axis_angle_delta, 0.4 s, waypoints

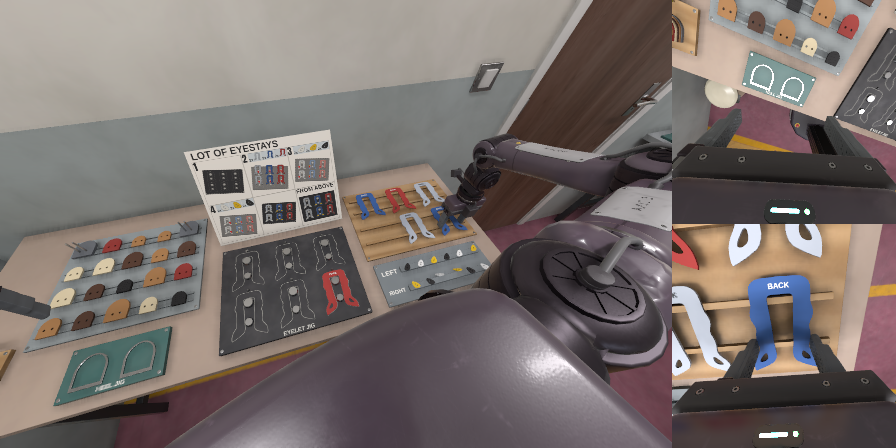R 315 -626 20, 0 0 -100, -28 -96 0, 67. L 445 360 274, 0 0 -100, 0 -100 0, 110. Base. Head -31 53. Camera 118 -40 633, 51 -32 -80, -52 -85 0

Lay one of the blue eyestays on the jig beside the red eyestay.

right position: 0.1 0.2 1.5; rotation: 0.53 -0.79 0.31 0.2; gripper: 5.5
left position: 0.0 0.0 0.0; rotation: -0.68 -0.72 0.09 0.1
base: 0.0 0.1 0.0
